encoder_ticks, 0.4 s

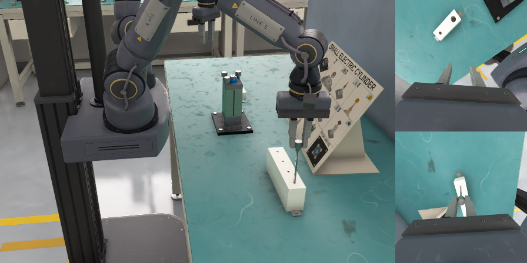R joints 4 28 -31 84 -4 61 -111, 458 -449 184, 0 0 -100, -99 15 0, 18. L joints 20 1 19 119 -24 62 -35, 340 272 224, 0 0 -100, -71 -71 0, 43. Torso joints 528. Base. Camera 136 -1270 680, 9 87 -48, 99 -11 -1
2098,2363,1700,3001,2006,2747,786,18,2278,2064,2261,3398,1780,2749,1651,43,528,0,0,2048

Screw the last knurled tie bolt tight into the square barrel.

2051,2309,1709,2989,1970,2821,790,0,2278,2064,2261,3397,1780,2748,1651,43,528,0,0,2048
